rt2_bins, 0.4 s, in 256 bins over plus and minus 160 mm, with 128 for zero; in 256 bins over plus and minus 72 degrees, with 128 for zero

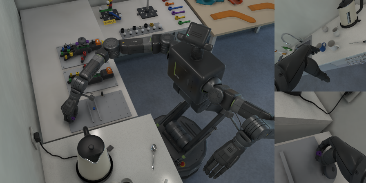R 690 -209 871, 2 0 -100, 93 36 2, 14, tips 15 31 124, 24 60 125, 6 61 125, -10 40 64, -21 39 58. L 353 504 1198, 0 0 -100, -100 0 0, 96, tips 15 12 123, 21 -106 124, 4 -106 125, -13 -107 122, -28 -104 102. Base. Camera 914 705 2250, -37 -50 -78, -83 55 4

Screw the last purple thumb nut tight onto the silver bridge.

0 125 126 153 129 128 131 255 128 130 127 128 126 127 128 127 128 128 128 126 128 128 126 128 128 128 128 128 128 0 128 128 128 128 128 128 128 128 128 128 128 128 128 128 128 128 128 128
